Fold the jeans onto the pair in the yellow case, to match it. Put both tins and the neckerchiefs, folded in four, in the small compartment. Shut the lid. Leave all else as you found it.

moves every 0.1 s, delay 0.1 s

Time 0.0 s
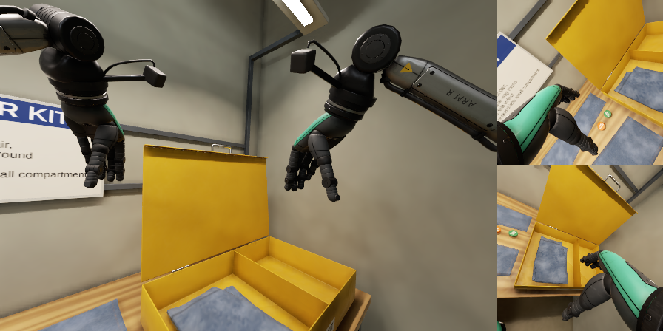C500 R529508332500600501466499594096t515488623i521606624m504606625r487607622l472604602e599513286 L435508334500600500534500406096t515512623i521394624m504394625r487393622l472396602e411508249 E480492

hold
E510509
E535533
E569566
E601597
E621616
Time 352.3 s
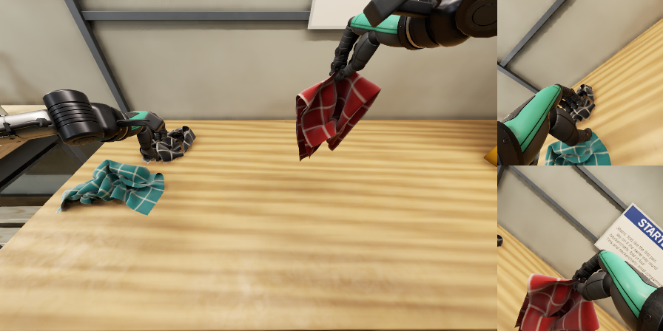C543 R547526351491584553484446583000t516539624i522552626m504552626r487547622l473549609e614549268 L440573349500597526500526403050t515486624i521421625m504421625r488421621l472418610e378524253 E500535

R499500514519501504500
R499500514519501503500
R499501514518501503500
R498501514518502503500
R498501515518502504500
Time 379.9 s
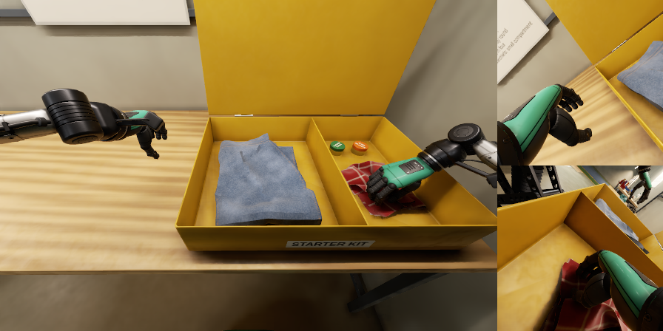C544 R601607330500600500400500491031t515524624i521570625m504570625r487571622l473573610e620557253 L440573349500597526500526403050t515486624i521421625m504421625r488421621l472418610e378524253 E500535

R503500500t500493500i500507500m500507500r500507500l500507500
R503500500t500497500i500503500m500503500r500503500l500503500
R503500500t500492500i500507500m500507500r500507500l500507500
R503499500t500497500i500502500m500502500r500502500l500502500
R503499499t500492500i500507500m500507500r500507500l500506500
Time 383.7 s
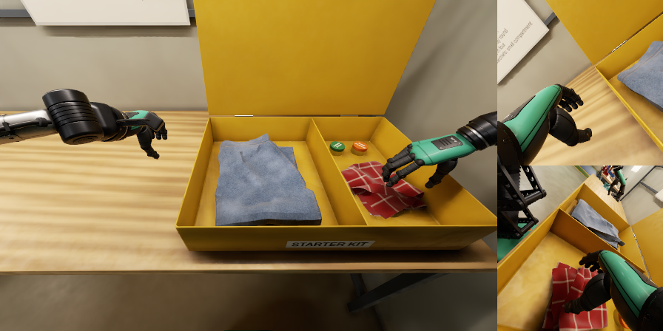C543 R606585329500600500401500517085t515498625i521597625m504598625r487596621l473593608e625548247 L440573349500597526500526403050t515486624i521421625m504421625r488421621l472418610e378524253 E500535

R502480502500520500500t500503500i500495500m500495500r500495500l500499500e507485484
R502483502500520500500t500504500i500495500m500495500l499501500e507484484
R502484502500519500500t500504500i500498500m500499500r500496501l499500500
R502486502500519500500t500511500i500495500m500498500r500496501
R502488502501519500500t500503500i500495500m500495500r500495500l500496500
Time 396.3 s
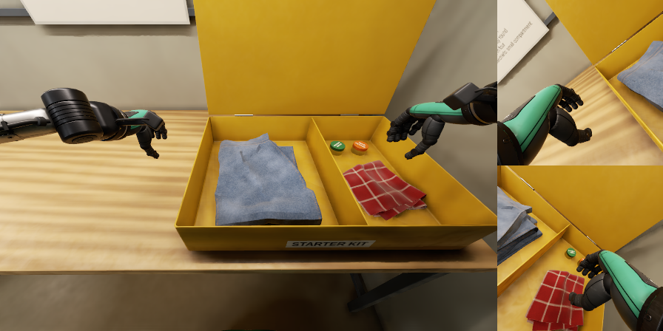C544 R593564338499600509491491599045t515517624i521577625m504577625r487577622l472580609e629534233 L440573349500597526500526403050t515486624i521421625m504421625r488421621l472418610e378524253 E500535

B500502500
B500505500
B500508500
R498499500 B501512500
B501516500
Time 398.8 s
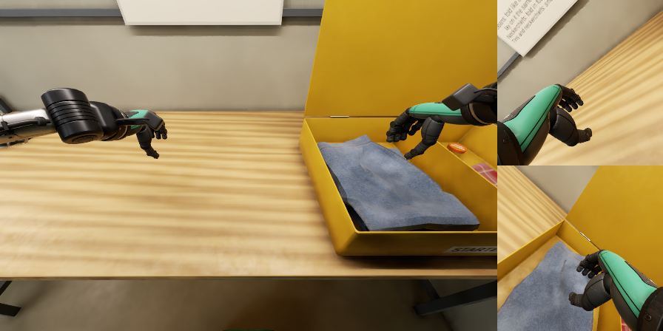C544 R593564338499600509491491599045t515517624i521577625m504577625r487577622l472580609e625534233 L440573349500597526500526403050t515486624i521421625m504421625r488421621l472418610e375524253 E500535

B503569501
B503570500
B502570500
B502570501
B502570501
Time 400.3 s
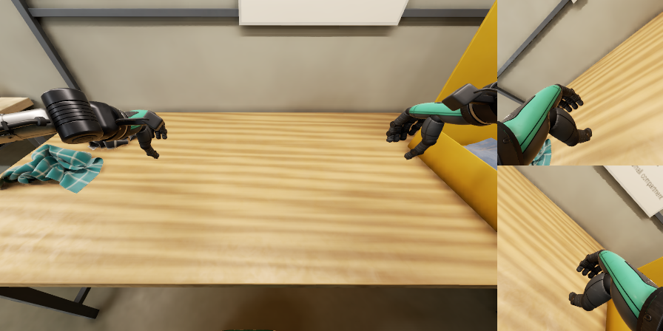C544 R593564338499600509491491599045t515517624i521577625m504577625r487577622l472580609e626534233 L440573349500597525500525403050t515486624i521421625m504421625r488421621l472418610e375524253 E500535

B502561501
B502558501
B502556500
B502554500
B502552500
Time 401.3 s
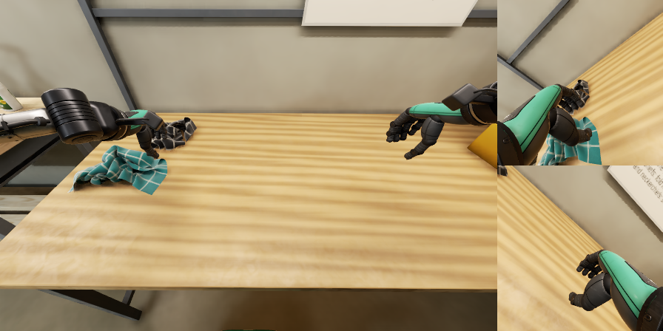C544 R593564338499600509491491599045t515517624i521577625m504577625r487577622l472580609e627534233 L440573349501597526500526403050t515486624i521421625m504421625r488421621l472418610e377524253 E500535

B501535500
B501532500
B501528500
B501525500
B501521500
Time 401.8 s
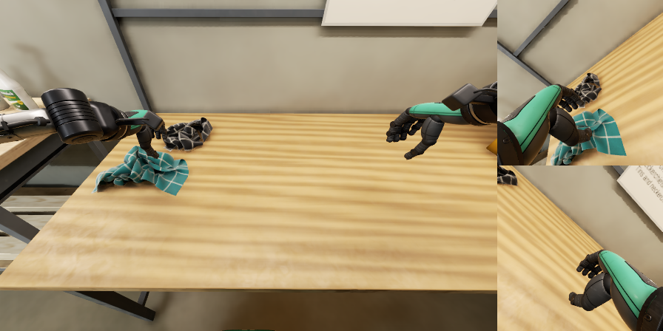C544 R593564338500600509491491599045t515517624i521577625m504577625r487577622l472580609e628534233 L440573349501597526500526403050t515486624i521421625m504421625r488421621l472418610e378524253 E500535

B501518500
B500514500
B500511500
B500507501
hold
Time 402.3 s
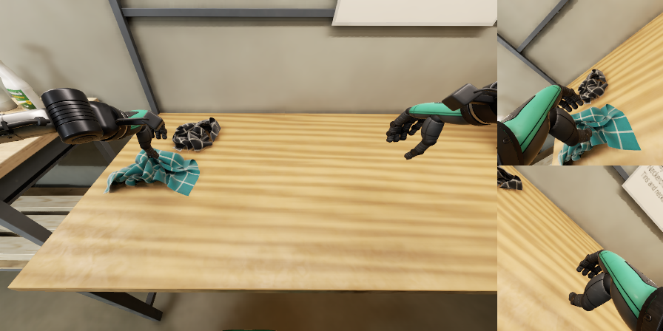C544 R593564338499600509491491599045t515517624i521577625m504577625r487577622l472580609e629534233 L440573349501597526500526403050t515486624i521421625m504421625r488421621l472418610e378524253 E500535

hold
hold
hold
hold
L499500500499507501500i500499500r500499500
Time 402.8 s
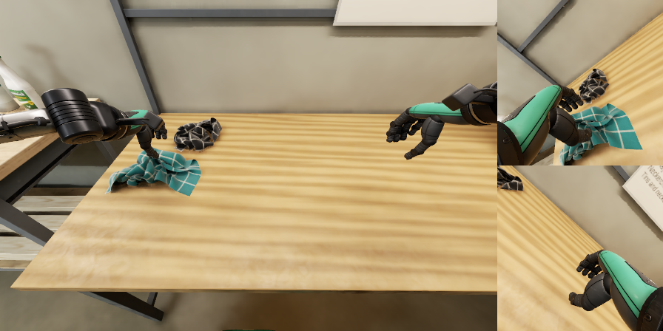C544 R593564338499600509491491599045t515517624i521577625m504577625r487577622l472580609e629534233 L440573349500597526500526403050t515486624i521421625m504421625r488421621l472418610e378524253 E500535

L500500500499515501500t500501500m500499500l500499500
L500500500499518501500
L500501500499518502500t500501500i500499500m500498500r500499500l500498500
L500501500499518502500m500499500r500499500
L500502500499518501500t500501500i500498500m500499500r500498500
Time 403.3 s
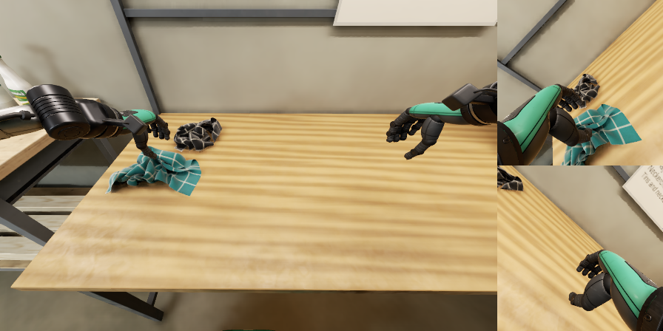C544 R593564338499600509491491599045t515517624i521577625m504577625r487577622l472580609e629534233 L440573349504597523473523406052t515487624i521420625m504419625r488419621l472416610e377526250 E500535

L500502500498518501500i500499500
L500503500498518502500t500502500i500499500m500499500
L501503500499518502500
L501503499499518501500i500499500m500499500r500499500l501499500
L501503499499518501500
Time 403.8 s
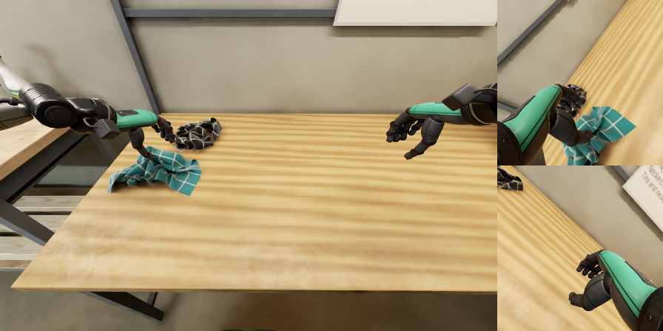C544 R593564338499600509491491599045t515517624i521577625m504577625r487577622l472580609e629534233 L441575349508598518443519420055t515488624i521419625m504418625r488418621l472416610e377526251 E500535

L502504500499518502500t500501500i500499500m500499500r500499500l500499500e503498509
L502505500499518502500i500499500e505497512
L502505499498518502500t500501500i500498500m500499500r500499500l500499500
L502506499498518502500i500499500m500499500
L502505500499518502500t500501500i500499500m500498500r500498500l500499500
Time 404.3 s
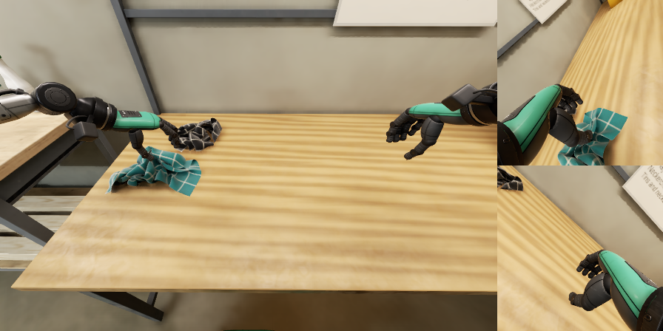C544 R593564338499600509491491599045t515517624i521577625m504577625r487577622l472580609e629534233 L442577348510599512419515443057t515489624i521417625m504417625r488417621l472414610e380526257 E500535

L502506499499518501500m500499500r500499500
L502505499499518501500t500502500i500499500m500499500r500499500l500499500
L503505499499518502500
L503506499498518502500i500499500m500499500r500499500l500499500
L503507499498518502500i500499500e512499518
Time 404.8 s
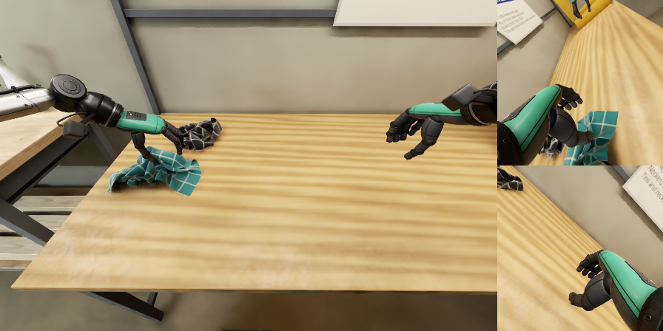C544 R593564338499600509491491599045t515517624i521577625m504577625r487577622l472580609e629534233 L443580347510599507404512473060t515491624i521416625m504416625r488415621l472413610e384528265 E500535

L503506500499518502500i500499500m500499500r500499500l500499500
L503506499499518502500i500499500m500499500r500499500
L503507499498518502500t500501500i500499500m500498500r500499500
L503506499498517502500m500499500r500499500
L503507499498517502500
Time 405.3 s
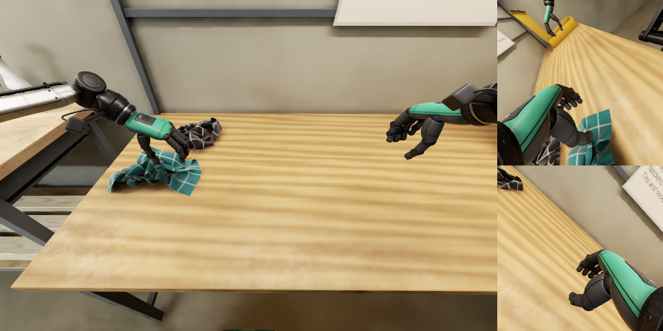C544 R593564338499600509491491599045t515517624i521577625m504577625r487577622l472580609e629534233 L445584347508600501401508506062t515492624i521415625m504414625r487414621l472411609e392529275 E500535

L503507499500517501500l500499500
L504508498500517501500e515501514
L504509498501517502500
L504510498501517502500
L504511497500517501500
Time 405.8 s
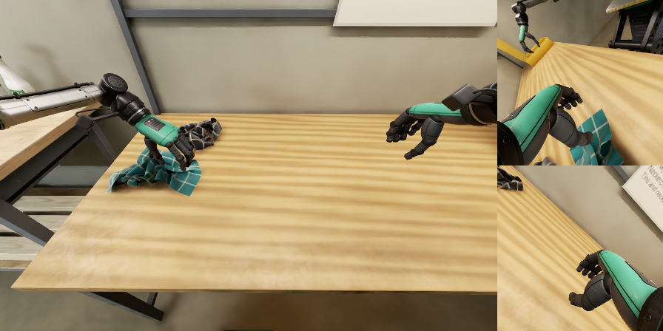C544 R593564338499600509491491599045t515517624i521577625m504577625r487577622l472580609e629534233 L447589346505600499407505537063t514492624i521414625m504414625r487414621l473412609e399531282 E500535

L505511497500517501500
L505512497501517501500
L505513496501517501500
L505513496501517502500e514502509
L505514496501517502500e515502509
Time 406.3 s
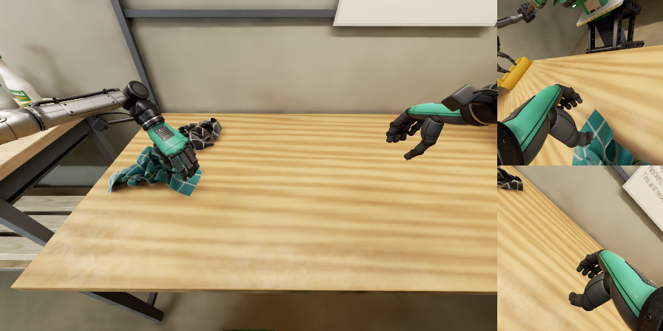C544 R593564338499600509491491599045t515517624i521577625m504577625r487577622l472580609e629534233 L449595344503600498424504565063t514492624i521414625m504414625r487414621l473412609e407533288 E500535

L506514497501516501500e514504508
L506515496501516501500e514505508
L505515496501517502500
L506513496501516501500
L504509497500510501500
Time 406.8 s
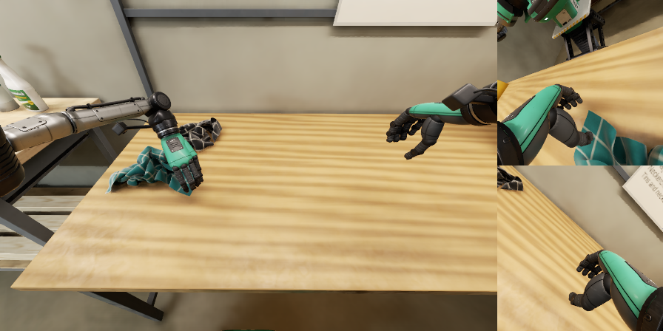C544 R593564338499600509491491599045t515517624i521577625m504577625r487577622l472580609e629534233 L452603342500600500447500585063t515492624i521414625m504414625r487414621l473412609e414536292 E500535

hold
hold
hold
hold
L499505499
L498510499
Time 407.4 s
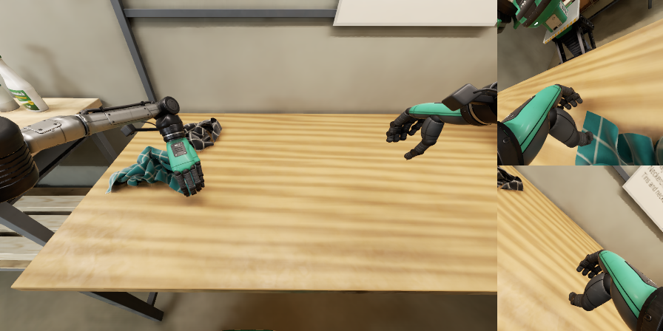C544 R593564338499600509491491599045t515517624i521577625m504577625r487577622l472580609e629534233 L452605342500600500452500588063t515492624i521414625m504414625r487414621l473412609e415537292 E500535

L498511499
L499509500
L500507500
L500506500
L500505500
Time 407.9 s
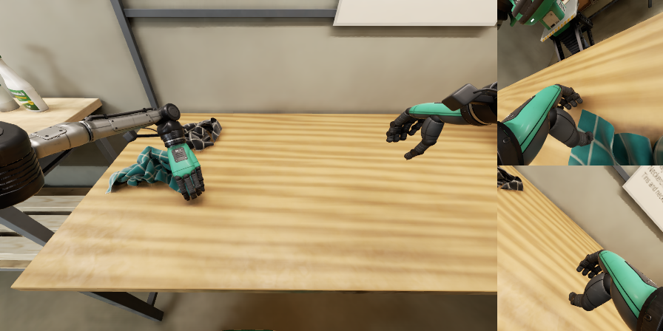C544 R593564338499600509491491599045t515517624i521577625m504577625r487577622l472580609e629534233 L452610342500600500452500588063t515492624i521414625m504414625r487414621l473412609e416539292 E500535

L500504499
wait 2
Lt501500500i500499500
hold
Li499499500m501499501
L500502500
L499503500t500497500i500502500m500502500r500503500l500501500
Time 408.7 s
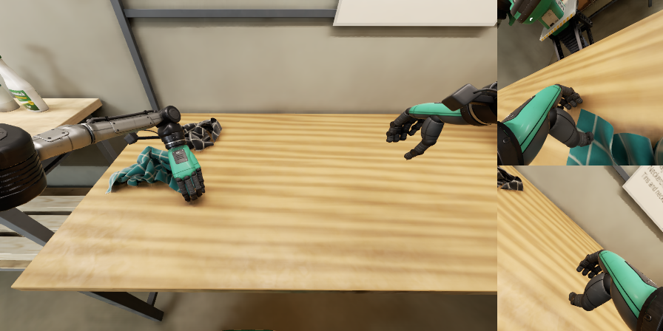C544 R593564338499600509491491599045t515517624i521577625m504577625r487577622l472580609e629534233 L452611342500600500452500588064t515493624i521414625m504414625r487414621l473412609e416540292 E500535

L499503501t500494500i500503500m500501500r500506500l500506500
L498503502500500500500t500488500i500506500m500503500
L498503503t501481499i500510500m500506500r500504500l500504499
L498503503t502477497i500512499m500508499r500503500l500502499
L498503502t502480496i500512498m500508499r500505500l500504500
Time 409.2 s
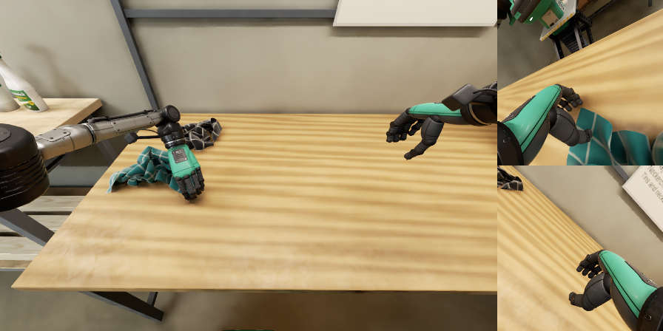C544 R593564338499600509491491599045t515517624i521577625m504577625r487577622l472580609e629534233 L451611343500600500452500588046t515480624i521420625m504418625r488420621l473418609e417540293 E500535

L498503503t501485496i500513498m500509499r500508500l500507500
L498502504t499513503i500500501m500502501r500503500l500502500
L498502503t498513504i500498502r500501500l500501500
L498502503t499509503r500503500l500503500
L498503503t499504501i500500501m500502500r500503500l500502500
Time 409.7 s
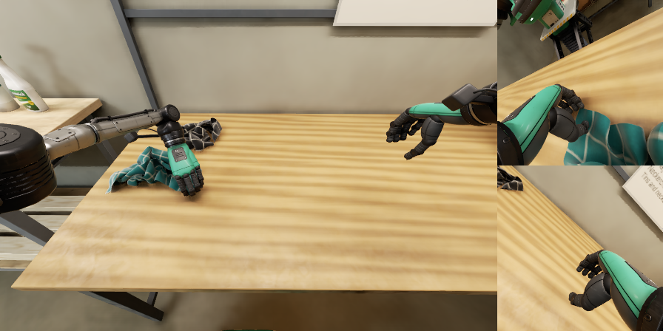C544 R593564338499600509491491599045t515517624i521577625m504577625r487577622l472580609e629534233 L451611344500600499452501588032t515474624i521428625m504425625r487425621l473423609e419541293 E500535

L498503503i500502500m500505500r500504500l500504500
L498503503t500499500i500506500r500505500l500504500
L497503504m500504500
L497503504t500497500m500505500r500505500l500504500
L497504504i500507499l500504500
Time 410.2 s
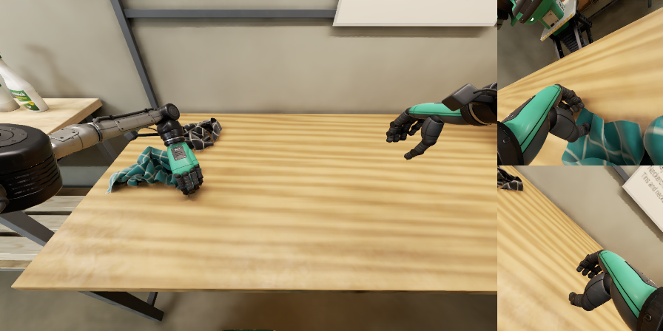C543 R593564338499600509491491599045t515517624i521577625m504577625r487577622l472580609e629534233 L450611346500600499452501588029t515474624i521429626m504430625r488432621l473429609e420542294 E500535

L498504504t500497500i500508499m500504500r500505500l500505500
L498504504t500497500m500505500l500505500
L497503504r500505500l500505500
L497503504t500498501i500505500m500505500l500504500
L498503503t500498501i500505500m500505500r500505500l500505500
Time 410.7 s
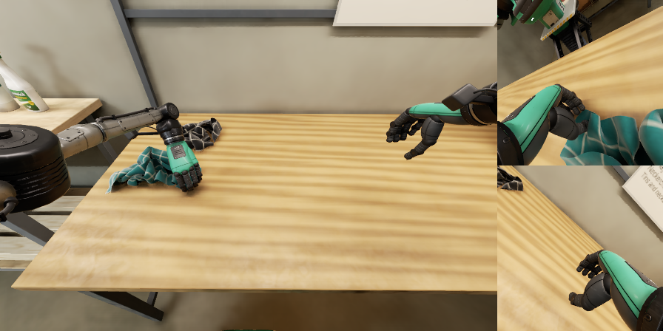C544 R593564338499600509491491599045t515517624i521577625m504577625r487577622l472580609e629534233 L449611347500600499452501588017t515469624i521435625m504437625r488439621l473437609e423542295 E500535

L498503503t500498501i500506500m500505500
L497504504t500496500i500507499m500505500r500505500l500506500
Lt500496500i500507499m500505500r500505500l500506500
L498504503t500496500i500507499m500505500r500505500l500506500
Lt500496500m500505500r500505500l500506500
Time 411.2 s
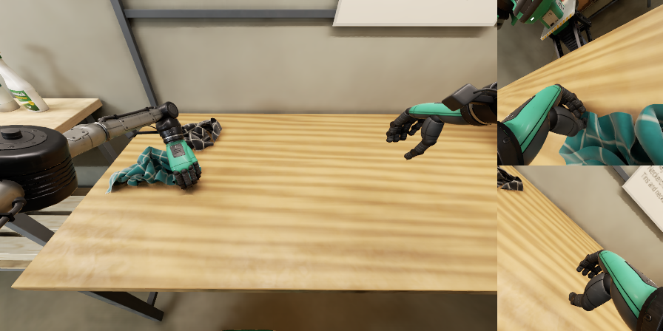C543 R593564338499600509491491599045t515517624i521577625m504577625r487577622l472580609e629534233 L448611349500600500452500588004t515463624i521442625m504445625r487446622l473445610e425543295 E500535

Lt499497500i500504500m500505500r500505500l500506500
L499503500t499496500i500504500m500506499r500505500
Lt499495500i500504500m500506499
Lt499494500i500505500
Lt499493499i500505499
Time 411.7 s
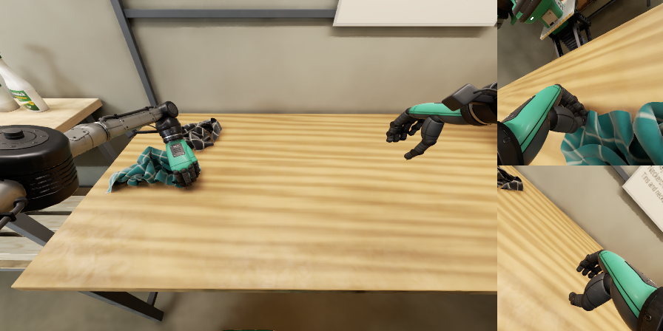C543 R593564338499600509491491599045t515517624i521577625m504577625r487577622l472580609e629534233 L448611349500600500452500588000t516460625i521448626m504450626r487453622l473451610e425543295 E500535

Lm500502499
Lt500489496i499506498m501505498
Lt501481492i499509496m501507497
Lt502475489i499512495m501508496
Li499512495
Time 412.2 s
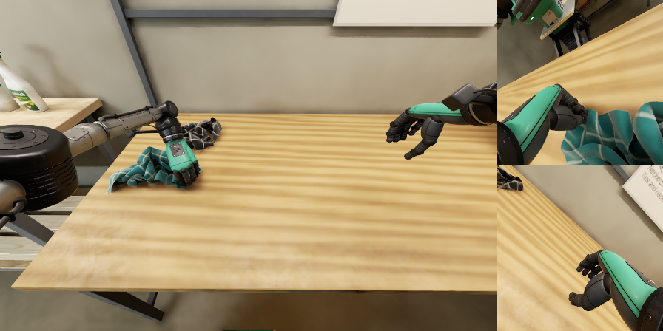C544 R593564338499600509491491599045t515517624i521577625m504577625r487577622l472580609e629534233 L448611349500600500452500588000t516458625i521449626m504452626r487453622l473451610e425543295 E500535

hold
L499501499
L499496500
L498490501t501479491
L499485502
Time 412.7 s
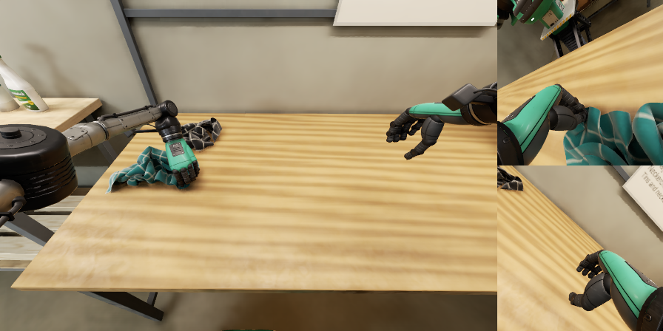C544 R593564338499600509491491599045t515517624i521577625m504577625r487577622l472580609e629534233 L448609349500600500452500588000t515454624i523448626m504455624r487453622l473451610e424542295 E500535

L499485501e500490501
L499485501
L498485501
L498486501
L498488502
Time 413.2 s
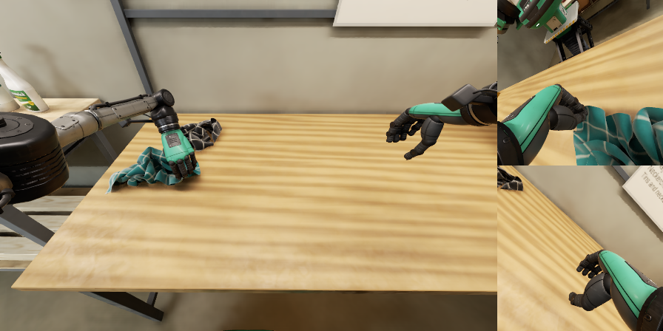C544 R593565338499600509491491599045t515517624i521577625m504577625r487577622l472580609e629534233 L447601350500600500452500588000t515454624i523448626m504456624r487453622l473451610e423537295 E500535

L499493501
hold
hold
hold
L498491501499494499500
L495481503499488499500
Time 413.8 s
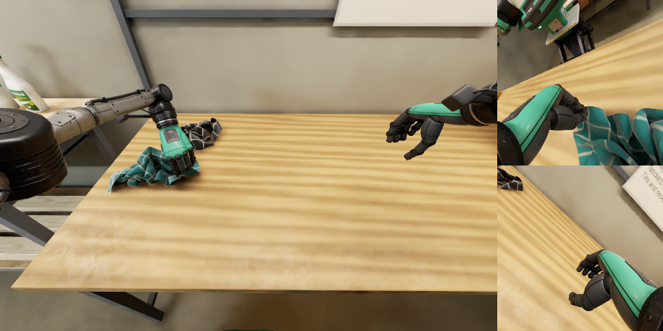C544 R593565338499600509491491599045t515517624i521577625m504577625r487577622l472580609e629534233 L447599350500600499451501587000t515454624i523448626m504456624r487453622l473451610e423537295 E500535

L493477504499486499500
L493477503499486499500
L493477503499486498500
L494477504498486498500
L495477504498487498500e493489495
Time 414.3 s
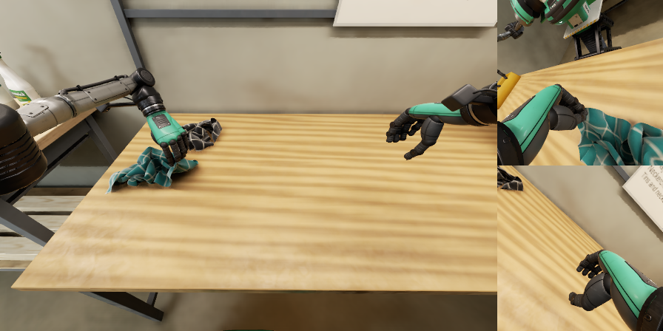C544 R593565338499600509491491599045t515517624i521577625m504577625r487577622l472580609e629534233 L443587352503600498431504572000t515454624i523448626m504455624r487453622l473451610e417532293 E500535

L495477503499486499500
L495476503499486499500
L496476502499486498500
L496477502499486498500
L497476502499486498500
